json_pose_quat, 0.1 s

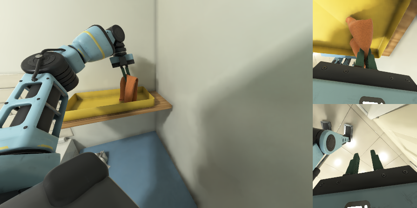R 62 -284 550, 0 0 -100, 35 -94 0, 32. L 466 517 1345, 10 -16 -98, 83 -53 17, 6. Base. Head 36 26. Camera 88 53 1473, 73 52 -44, 58 -81 0
{"right": {"position": [0.062, -0.284, 0.550], "rotation": [0.001, 0.984, 0.176, -0.002], "gripper": 0.032}, "left": {"position": [0.466, 0.517, 1.345], "rotation": [0.092, 0.874, 0.477, 0.004], "gripper": 0.006}, "base": [0.000, 0.000, 0.000], "head": [0.621, 0.451]}

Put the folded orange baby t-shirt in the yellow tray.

{"left": {"position": [0.461, 0.511, 1.344], "rotation": [0.093, 0.874, 0.477, 0.000], "gripper": 0.004}, "head": [0.620, 0.451]}
